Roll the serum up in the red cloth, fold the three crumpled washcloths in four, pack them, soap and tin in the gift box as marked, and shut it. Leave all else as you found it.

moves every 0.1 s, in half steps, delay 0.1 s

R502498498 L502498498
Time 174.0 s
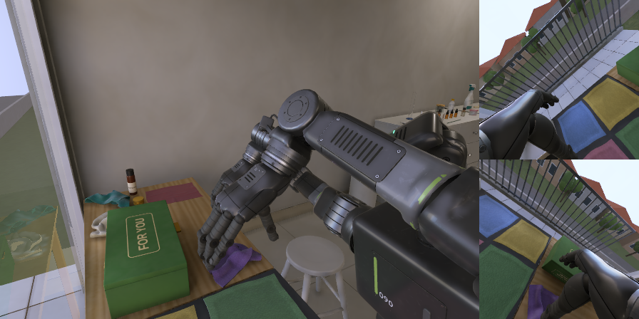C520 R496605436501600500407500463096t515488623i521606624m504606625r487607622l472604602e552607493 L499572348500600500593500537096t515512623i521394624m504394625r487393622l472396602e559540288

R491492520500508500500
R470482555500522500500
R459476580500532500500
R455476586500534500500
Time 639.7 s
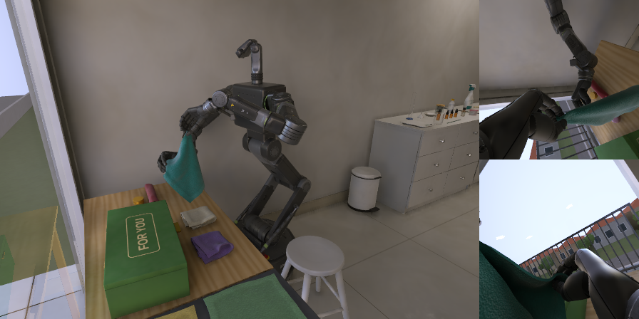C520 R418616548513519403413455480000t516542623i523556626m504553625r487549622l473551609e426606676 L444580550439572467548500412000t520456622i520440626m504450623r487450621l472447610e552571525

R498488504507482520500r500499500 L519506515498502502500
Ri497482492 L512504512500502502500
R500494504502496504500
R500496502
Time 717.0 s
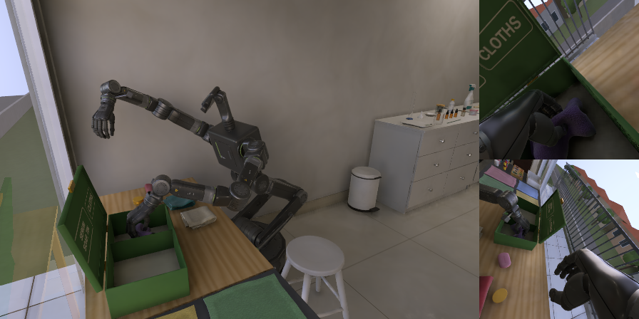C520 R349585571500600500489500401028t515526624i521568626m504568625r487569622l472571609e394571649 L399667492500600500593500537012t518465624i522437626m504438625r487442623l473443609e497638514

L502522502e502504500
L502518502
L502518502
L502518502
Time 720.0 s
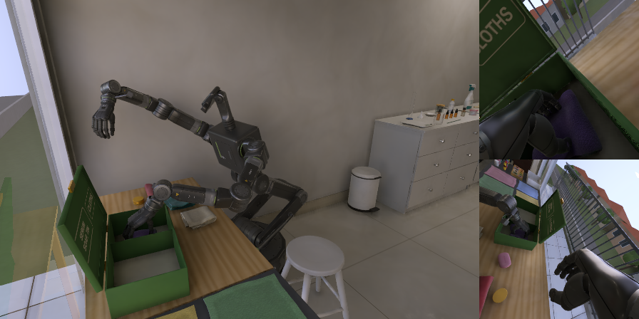C520 R349585571500600500489500401028t515526624i521568626m504568625r487569622l472571609e394571648 L399670492499600500593501537060t514490624i521415625m504415625r487414621l472417610e497639514

Lt502513499i500490499m500489500r500493500l500494499
hold
Lt501514499i500490499m500489500r501492499l501497500
hold
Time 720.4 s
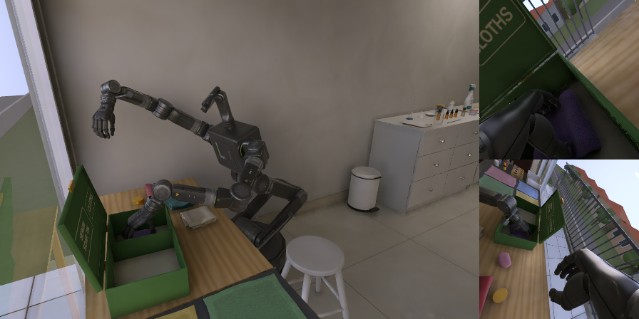C520 R349585571500600500489500401028t515526624i521568626m504568625r487569622l472571609e394571648 L399670492499600500593501537074t516497624i521408625m504409625r487407621l473411609e498639514

L502504502r500498500
L502494500t500502500i500498500m500495500r500504501l499499500
L502482500t499487502i500506501m500503501r500510501l499501500
L502476500t500475501i500513501m500508500
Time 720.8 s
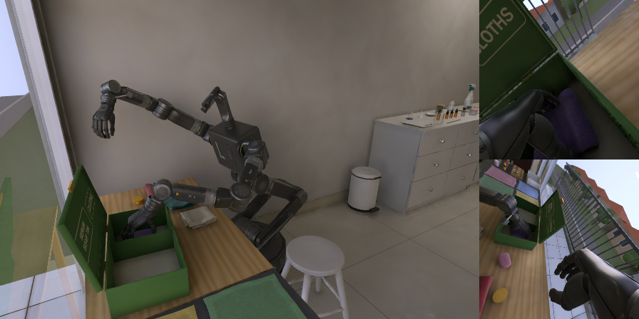C520 R349586571500600500489500401028t515526624i521568626m504568625r487569622l472571609e394571648 L399669492500600500593500537083t516503624i521405625m504404625r488408621l472410609e497638513

L502466502t500467499i500518501m500511500
L502456504t501473498i500515500m500509500
L502450504t500485497i500512499m500510500r500506500l500506500
L502452504t499520500i500491499m500498500r500498500l500498500
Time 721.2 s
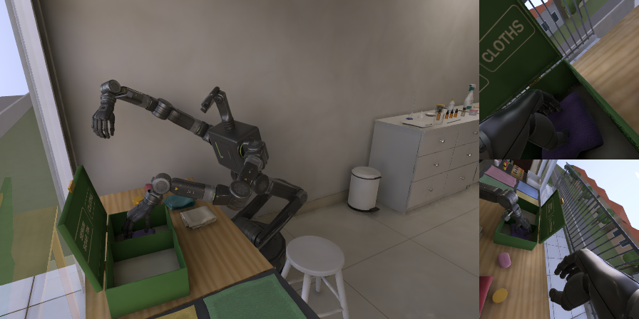C520 R349585571500600500489500401028t515526624i521568626m504568625r487569622l472571609e394571649 L399661492500600500593500537035t516470623i521424626m504417625r488414622l472413609e496635513

L502452502t499527501i500485500m500493500r500495500l500496499
L502450502
L502460502i500494500l500498499
Lt500503500l500497499
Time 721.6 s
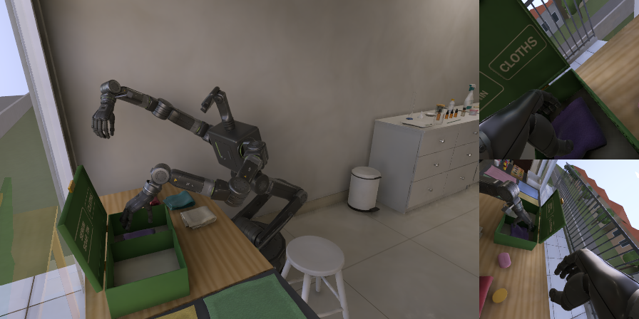C520 R349585571500600500489500401028t515526624i521568626m504568625r487569622l472571609e394571649 L400652492500600500593500537071t515496624i521410626m504410625r488410622l473412609e495631512

L500496502
hold
hold
L512468512t500498500r500503500l500502501
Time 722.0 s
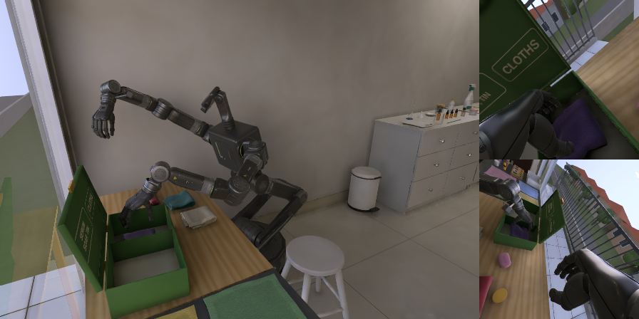C520 R349585571500600500489500401028t515526624i521568626m504568625r487569622l472571609e394571649 L399651492500600500593500537072t515497624i521410626m504410625r488409622l473408608e495630512

L523442521500498500500t500492500i500503500m500502500
L533432531t500497500i500502500r500502500
L539444536500498500500t500495500i500502500r500501500
L548454542t500501500i500502500m500502500e530484489
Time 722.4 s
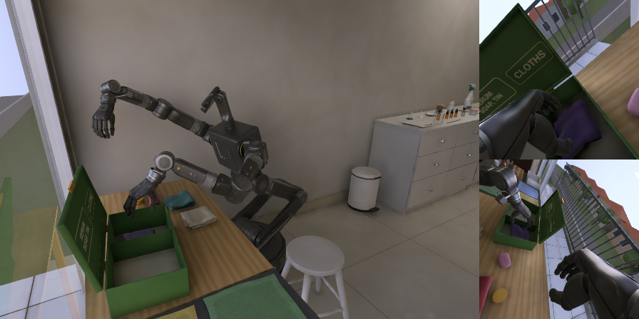C520 R349585571500600500489500401028t515526624i521568626m504568625r487569622l472571609e394571649 L406639498500600500592500538066t515492624i521412625m504411625r488412622l473410609e498627511

L554464548500498498500
L562470552i500501500
L564478554502498500500
L564488554502498500500
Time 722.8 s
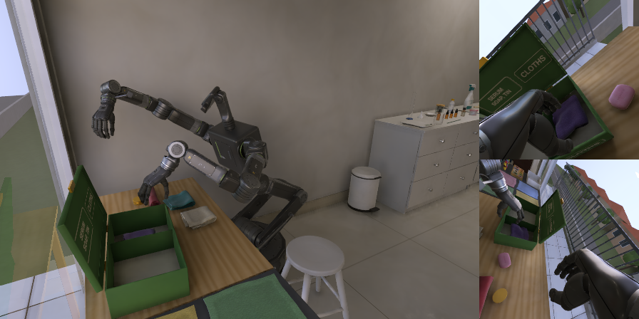C520 R349585571500600500489500401028t515526624i521568626m504568625r487569622l472571609e394571649 L416634507500600499592500539065t515493624i521413625m504413625r488412622l473411609e505625509

L566498555
L566508557
L566516557500498498500
L564526554e554506498
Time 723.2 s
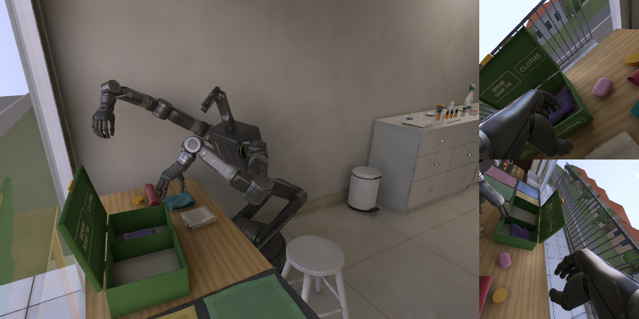C520 R349585571500600500489500401028t515526624i521568626m504568625r487569622l472571609e394571649 L432635520500600499591500541065t515493624i521413625m504413625r488412622l473411609e518627507

L562534552502498500500
L556544548502498500500
L552552544
L544562538
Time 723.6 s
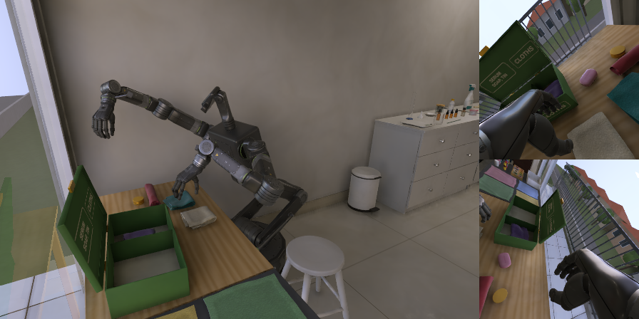C520 R349585571500600500489500401028t515526624i521568626m504568625r487569622l472571609e394571648 L444644530500600500591501542065t515493624i521413625m504413625r488412622l473411609e531629508

L535572531500498498500
L525582521
L517582515
L508552510
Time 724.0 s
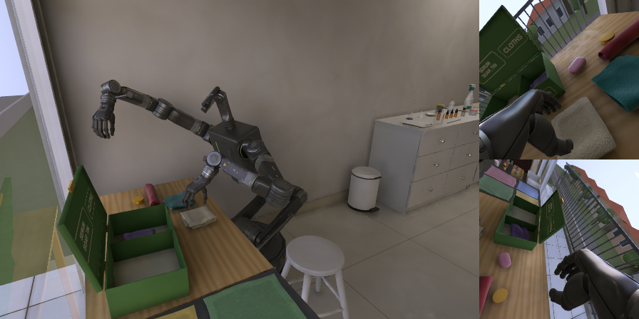C520 R349585571500600500489500401028t515526624i521568626m504568625r487569622l472571609e394571648 L450661535500600500590500543065t515493624i521413625m504413625r488412622l473411609e540634510

L502516504
L500500502500498500500
hold
hold
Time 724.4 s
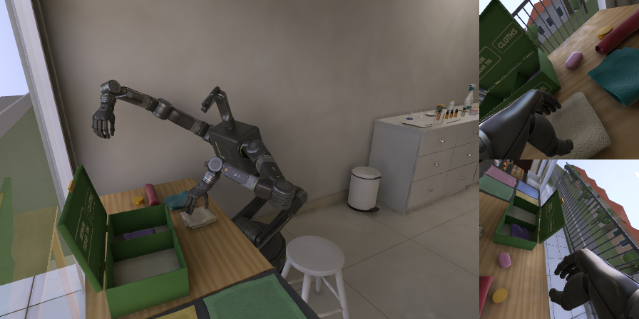C520 R349585571500600500489500401028t515526624i521568626m504568625r487569622l472571609e394571648 L450664535500600500590500544065t515493624i521413625m504413625r488412622l473411609e541634511

L500508502
L500522502
L500528502
L500526502
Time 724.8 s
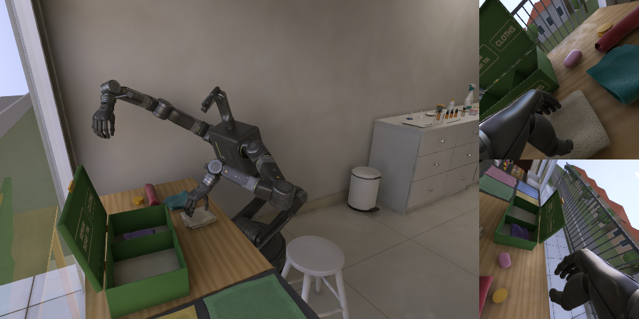C520 R349586571500600500489500401028t515526624i521568626m504568625r487569622l472571609e394571648 L450667535501600500590500544065t515493624i521413625m504413625r488412622l473411609e542635511

L500526502
L502526502
L502516502
hold
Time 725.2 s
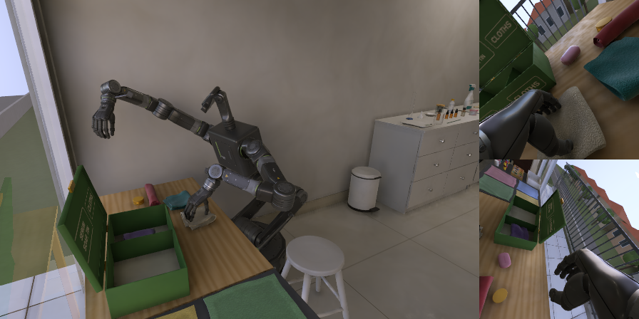C520 R349585571500600500489500401028t515526624i521568626m504568625r487569622l472571609e394571648 L450672535500600500590500544065t515493624i521413625m504413625r488412622l473411609e543637512

Lt500498500i500503500m500503500r499503500l500502500
Lt500494500m500502500r500506500l500506500
Lt501486499i500507500m500503500
Lt501481499i500509500m500505500r500505500l500504500
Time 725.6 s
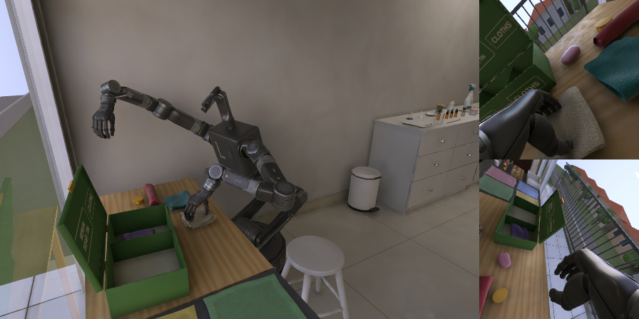C520 R349586571500600500489500401028t515526624i521568626m504568625r487569622l472571609e394571648 L450672535500600499590501544060t515490624i521414625m504414625r488417622l473416609e543637512

Lt501480498i500511500m500506500r500504500l500502500
Lt501484498i500512499m500508500r500506500l500504500
Lt500491498i500510499m500507500r500507500l500507500
Lt500497500m500506500r500508500l500507500
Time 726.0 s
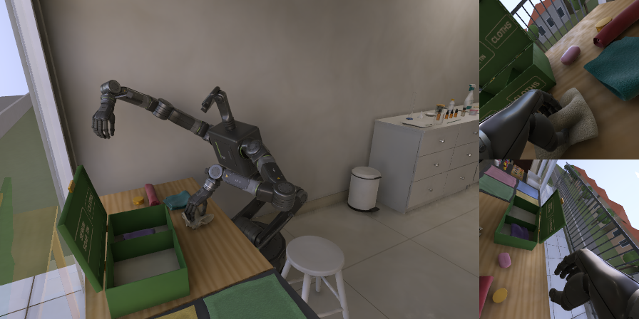C520 R349586571500600500489500401028t515526624i521568626m504568625r487569622l472571609e394571648 L450672535499600499590501544035t516472623i521423625m504422624r488422622l473421609e543637512

Lt500500501m500504500l500506500
Lt500503501i500503500r500503500l500502500
Lt499507502i500502501m500501501r499500500l500499500
Lt499502501i500500501m500499501r500502500l500501500
Lt500496499i500503499m500501500
Lt501487497i500508499m500504500r500503500l500503500
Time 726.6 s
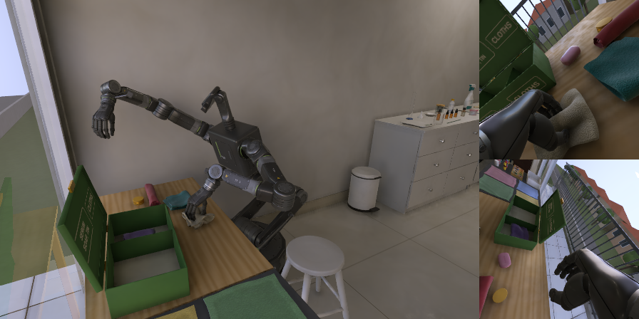C520 R349585571500600500489500401028t515526624i521568626m504568625r487569622l472571609e394571648 L450672535499600499590501544035t516475624i521425626m504424625r488427622l473426609e543637512

Lt501480494i500512498m500506499r500503500
Lt502474491i500516497m500508499
Lt502476491i500515496m500508498r500503500l500502500
Lt502480492i500515496m500507498r500504500l500503500
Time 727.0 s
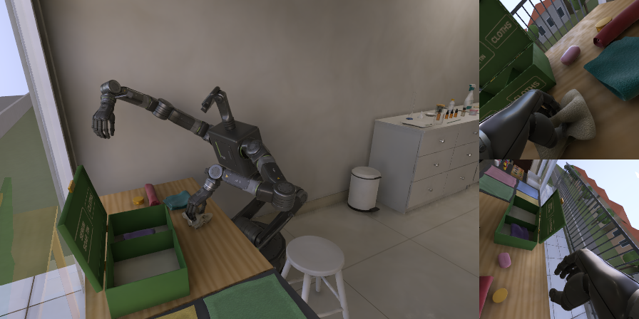C520 R349586571500600500489500401028t515526624i521568626m504568625r487569622l472571609e394571648 L450672535499600499590501544017t517461621i521430625m504429624r488429622l472428609e543637512

Lm500507498l500503500
Li500515496r500504500l500503500
Lt501482492m500508498
Lt501481492m500508499l500502500
Li499515496r500503499
Lr500503499
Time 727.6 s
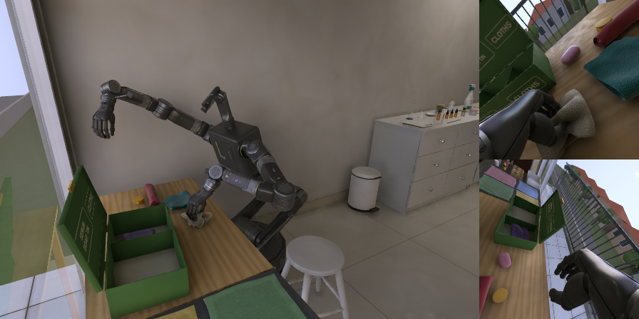C520 R349586571500600500489500401028t515526624i521568626m504568625r487569622l472571609e394571648 L450672535499600499590501544014t517461621i521432625m504431624r487432622l472432609e543637512

Lt501480491i499516496m500508498r500504499l500501500
hold
Ll500501500
Ll500501500
Lt501479491i500516495m501508498r500504500
Ll500501500
hold
Li500517495l500501500
hold
Lt501479490
hold
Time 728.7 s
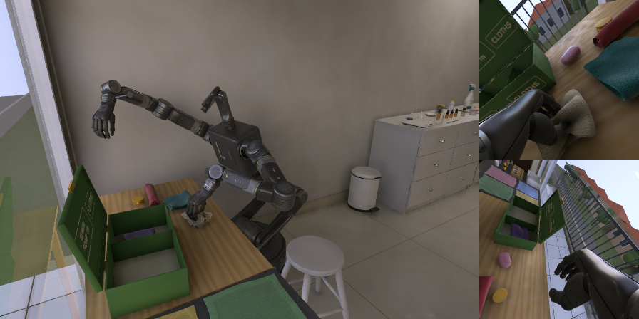C520 R349586571500600500489500401028t515526624i521568626m504568625r487569622l472571609e394571648 L450672535499600499590501544013t518460622i521432625m504432625r487434623l472435609e543637512

L502504504m500508497
L502494504
L502484504
L502476502m500508498
L502472502
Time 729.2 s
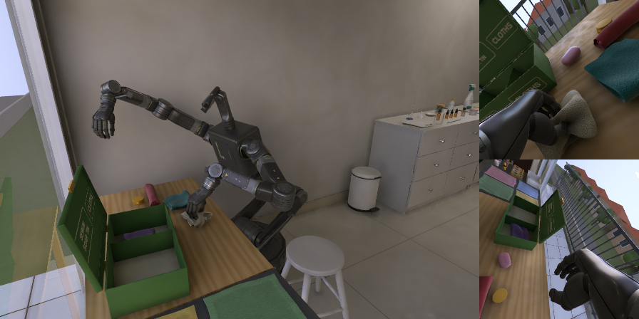C520 R349586571500600500489500401028t515526624i521568626m504568625r487569622l472571609e394571648 L450670535500600500590500544012t518460622i521433625m504433624r487435623l472435609e542636512

L500468502l500501500
L500470502t501478490r500503499e492486494
L500470502
L500470502
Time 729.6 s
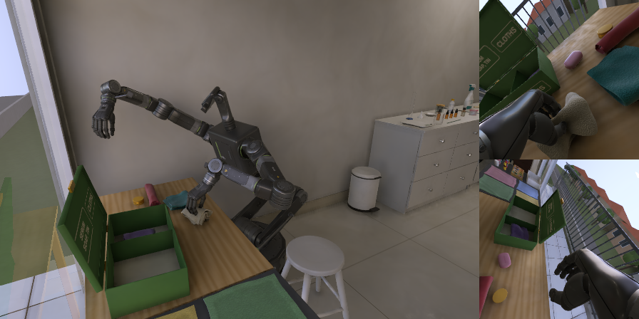C520 R349585571500600500489500401028t515526624i521568626m504568625r487569622l472571609e394571648 L450664535500600500590500544012t518460622i521433625m504433625r487436622l472436609e541634511

L498470502i499517495m500508498
L500472502
L500482502
Lt501477490r501503499l500501500
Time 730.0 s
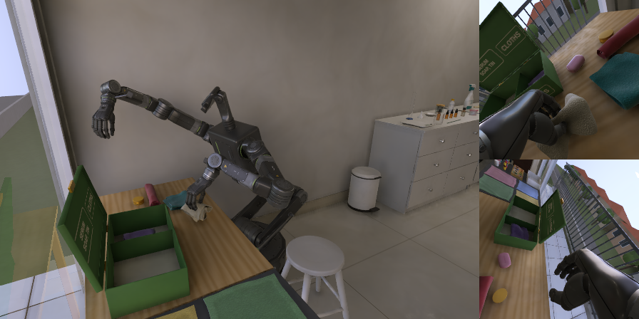C520 R349585571500600500489500401028t515526624i521568626m504568625r487569622l472571609e394571648 L450659535500600500590500543012t517461622i521434625m504434625r487436622l472436609e539632510

hold
hold
Lt501477489i499518494m501508497
Lr500503500l500501500
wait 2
Lr500503499
hold
L496474498
L490438494500502500500m500508497
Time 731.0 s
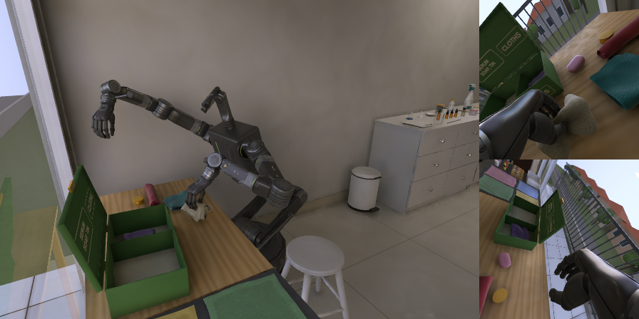C520 R349585571500600500489500401028t515526624i521568626m504568625r487569622l472571609e394571648 L450658535501600500590499543012t517460622i520433625m504434625r487437622l472438609e538632510

L481418487
L475418481500502500500
L467426475
L459434470
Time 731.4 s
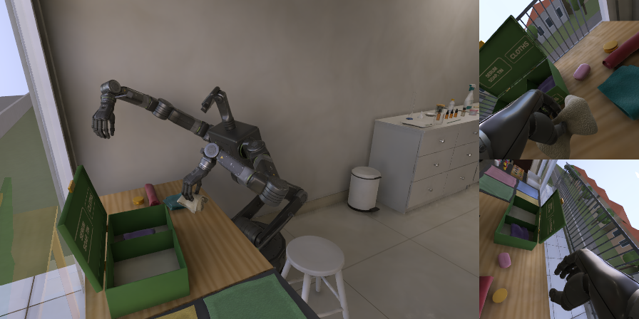C520 R349585571500600500489500401028t515526624i521568626m504568625r487569622l472571609e394571648 L445642531500600500591499542011t517460622i520433625m504434625r487437622l472438609e528628508

L453442464500502500500
L450448460
L446456456498502502500
L442462454
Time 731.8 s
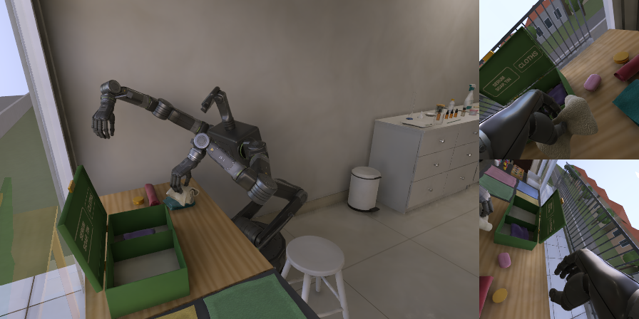C520 R349586571500600500489500401028t515526624i521568626m504568625r487569622l472571609e394571648 L435631523501600501591499541011t517460622i520433625m504434625r487437622l472438609e517625507

L440472452
L440478450498502500500e452482506
L440488452
L440492452
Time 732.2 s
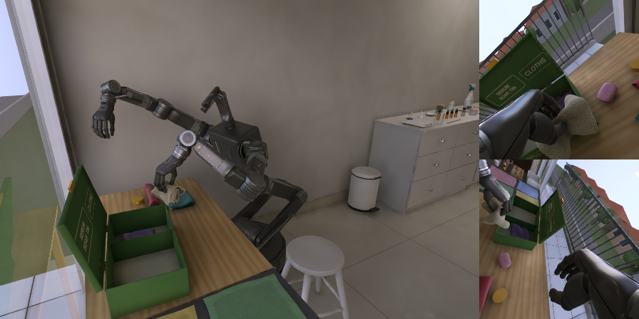C520 R349585571500600500489500401028t515526624i521568626m504568625r487569622l472571609e394570649 L422625512501600500592499540011t518460622i520433625m504434625r487437622l472438609e506621508

L442504452
L444510454500502502500
L448520458
L454526462498502502500
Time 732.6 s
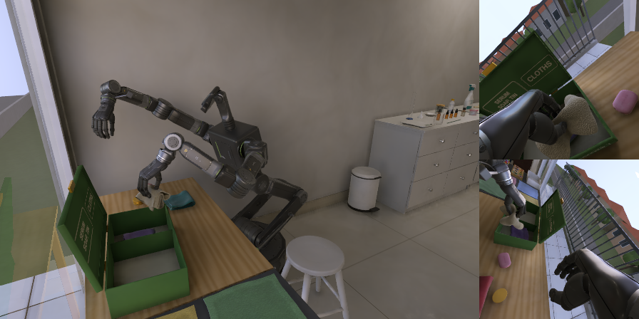C520 R349586571500600500489500401028t515526624i521568626m504568625r487569622l472571609e394571649 L410627501501600501592499539011t518460622i520433625m504434625r487437622l472438609e497620511

L461536468
L465544473
L471552479
L479558485498502502500
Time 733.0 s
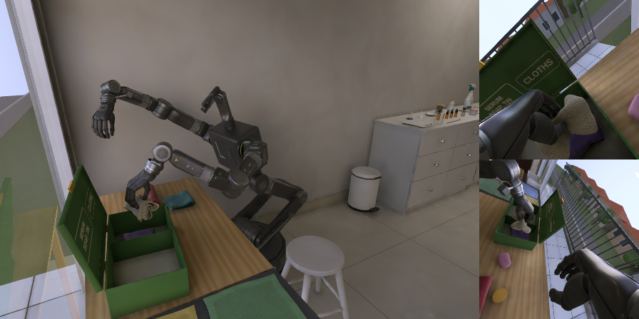C520 R349585571500600500489500401028t515526624i521568626m504568625r487569622l472571609e394571649 L401636494501600500593499538011t518460622i520433625m504434625r487437622l472438609e492624513

L490558492
L496550498e506522500
L500540500500500500500t501477489
L502538502
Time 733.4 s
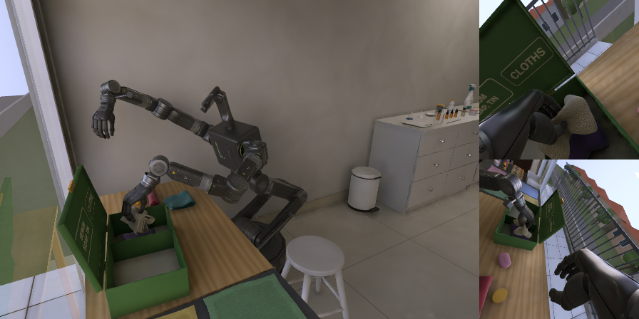C520 R349586571500600500489500401028t515526624i521568626m504568625r487569622l472571609e394571649 L399648492500600500593500537011t518460622i520433625m504434625r487437622l472438609e493629513

L502540502
L502540502
L502532502
L502522502
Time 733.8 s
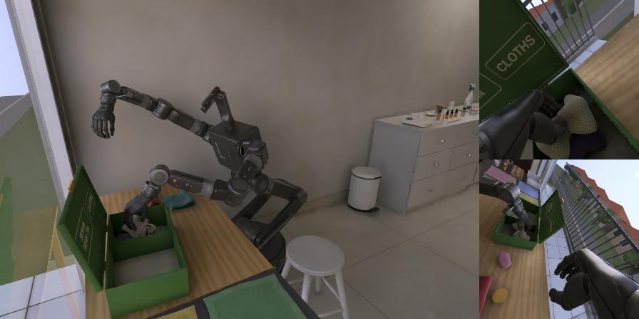C520 R349585571500600500489500401028t515526624i521568626m504568625r487569622l472571609e394571649 L399657492501600500593499537011t518460622i520433625m504434625r487438622l472438609e495633513

L502516502
L500514502
L500516502
L500516502
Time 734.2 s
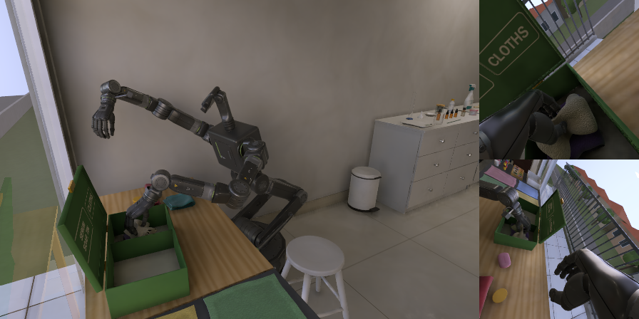C520 R349585571500600500489500401028t515526624i521568626m504568625r487569622l472571609e394571649 L399661492500600500593499537011t518460622i520433625m504434625r487438622l472438609e496635513

L502516502
L502516502
L502512502
L502508502
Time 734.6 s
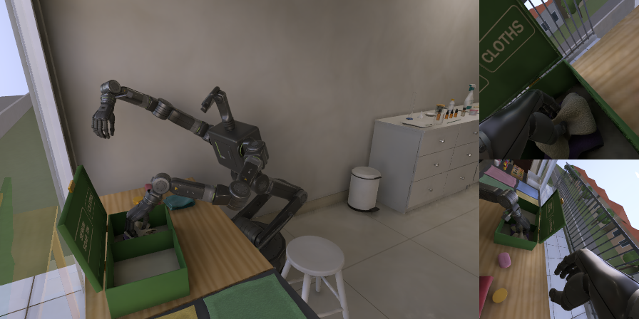C520 R349585571500600500489500401028t515526624i521568626m504568625r487569622l472571609e394571649 L399664492500600500593500537011t518460622i520433625m504434625r487438622l472438609e496636513

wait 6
Lt500480491i500516495
L502506502t500483493i500515496m500506498
Lt500486494i500513496l500499500
Lt498496498i500509498m500504499r500500499l500498500
Lt497509501i501502499m500499500r500496500l500494500
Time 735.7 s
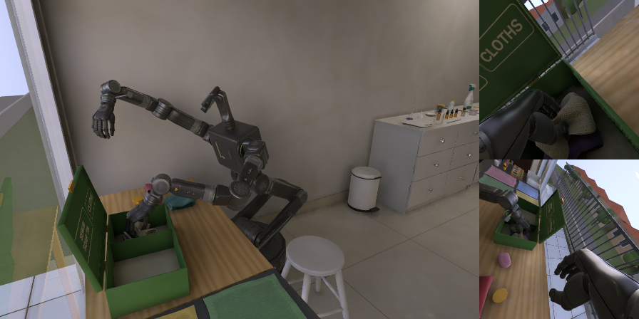C520 R349586571500600500489500401028t515526624i521568626m504568625r487569622l472571609e394571648 L399664492500600500593500537012t518461622i520433625m504434625r487438622l472437609e496637513

L502506502t497512502i501500500r500495500l501493500
Lt497512502i501499500m501498500r501495500
Lt498508501m501500500l500498500
Lt498510500i500495500m501496500r500496500l500496500
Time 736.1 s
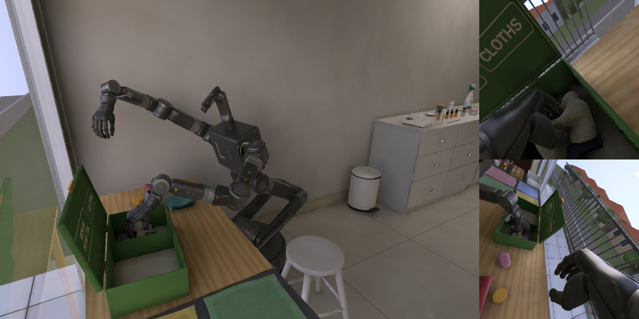C520 R349586571500600500489500401028t515526624i521568626m504568625r487569622l472571609e394571648 L399665492500600500593500537025t516473624i521433625m504433625r488432622l473431609e496637513

Lt498508500m500495501
Lt498507500i500495500m500495501
Lt499505500i500495501m500496501r500498500l500498500
L502502502t500506500i500494500m500495500r500497500l500497500
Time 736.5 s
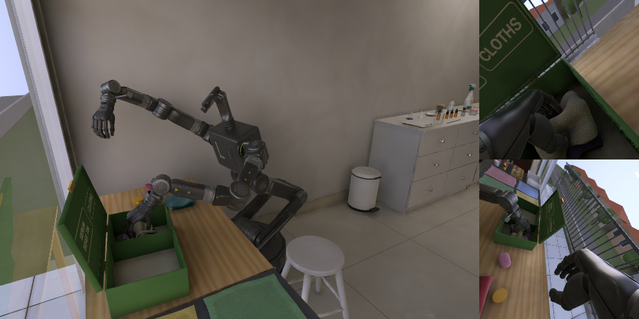C520 R349585571500600500489500401028t515526624i521568626m504568625r487569622l472571609e394571649 L399665492500600500593500537038t514481624i521429625m504428625r487429622l473427609e496637513

Lt500504500
Lt500506500i500492500m499492500r500495500l500495500
Lm499494500
Lt500508500i500491500m499491500r500494500l500494500
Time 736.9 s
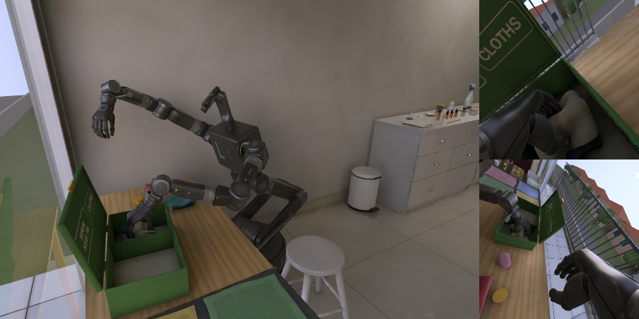C520 R349585571500600500489500401028t515526624i521568626m504568625r487569622l472571609e394571649 L399665492500600500593500537050t514486624i521421625m504421625r487424622l473422609e496637513

Lt500506500m500494500
L502500502t501508500i500492500m500492500r500494500l500495500
Ll500496500
L500500502t501508499i500493500m500492499r500494500l500493500
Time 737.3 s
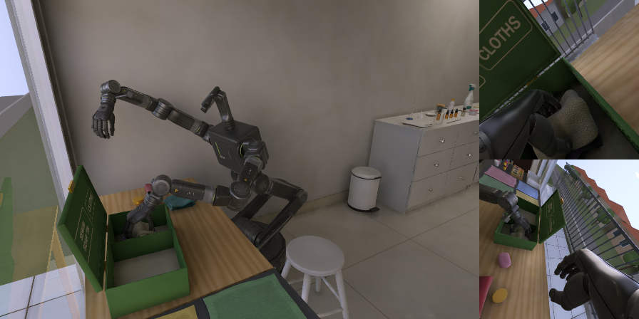C520 R349585571500600500489500401028t515526624i521568626m504568625r487569622l472571609e394571649 L399665492500600500593500537066t515493624i521412625m504413625r487418622l472416609e497637513

Lt500507499r500495500l500496500
Lt500508499i500493499m500494499r500493500l501497500
Lm500501501l500497499
L502492502t500499501i500499500m500501501r500499500l500498499
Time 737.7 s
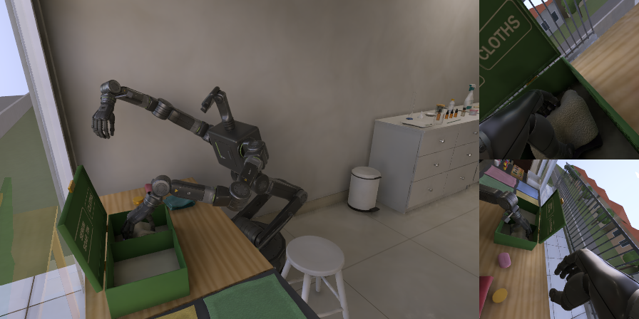C520 R349585571500600500489500401028t515526624i521568626m504568625r487569622l472571609e394571649 L399666492500600500593500537080t515501623i521405625m504407624r487411622l473411609e496637513

L502480502t500490501i500507501m500503501r500504500l500501500
L500470502t500482501i500511501m500504500
L500468502t501478500i500513501m500505500
L502458504t500503500i500499500m500501500r500496500l500498500
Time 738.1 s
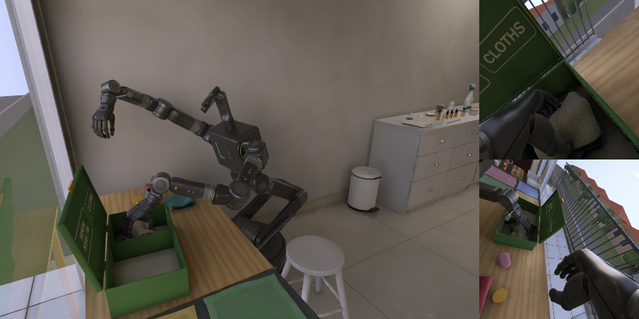C520 R349585571500600500489500401028t515526624i521568626m504568625r487569622l472571609e394571649 L399661492500600500593500537058t516486624i521415626m504411625r487414622l473412609e496635513

L502438506
L502424508
L504422508i500498500l500498499e486458497
L504442506
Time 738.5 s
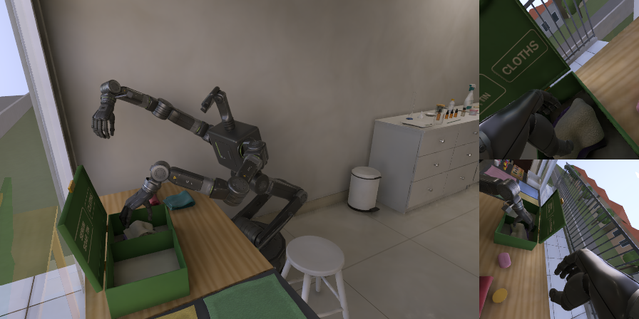C520 R349585571500600500489500401028t515526624i521568626m504568625r487569622l472571609e394571649 L399647494500600500593500537070t515495624i521411625m504411625r487410622l473410609e494628512

L504472502
hold
hold
L500500500t500499500m500501500l500503501
L502512498t500496500i500504500m500504500r500504500l500504501
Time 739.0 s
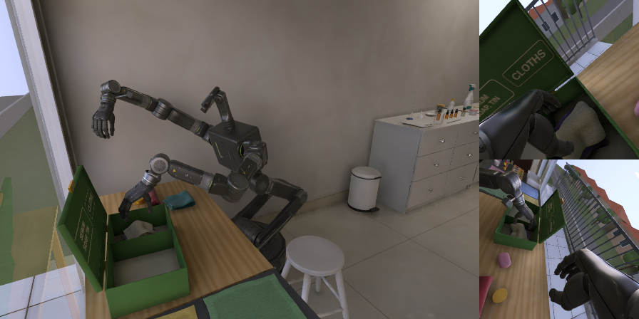C520 R349586571500600500489500401028t515526624i521568626m504568625r487569622l472571609e394571649 L400644493500600500593500537070t515496624i521411626m504411625r487410622l473408608e493626512

L502526494t500495500m500505500l500506501
L504534490t500495500i500504500m500505500r500504500l500506501
L504534490t500495500i500506500m500505500r500504500l500506500
L504532490t500496500i500504500m500505500r500505500l500505500
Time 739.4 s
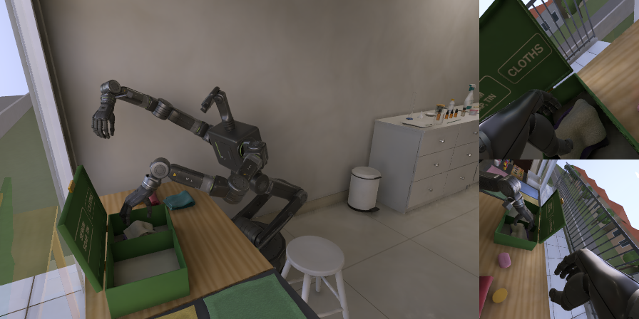C520 R349585571500600500489500401028t515526624i521568626m504568625r487569622l472571609e394571649 L400650492500600500593499537061t515491624i521415626m504416625r487414622l473415609e495630512

L502530492t500496500i500504500m500505500r500505500l500504500
L502528496t500496500i500505500m500505500r500505500
L502524502t500496500m500503500r500504500
L502524504t500494500
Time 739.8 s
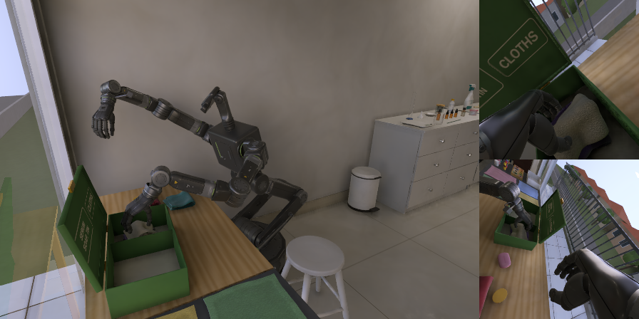C520 R349585571500600500489500401028t515526624i521568626m504568625r487569622l472571609e394571649 L400656490500600500593499537050t515486624i521421626m504422625r487420622l473420609e496633512

L502522502t500499500
L500522502
L500522502t499501500
L500524502
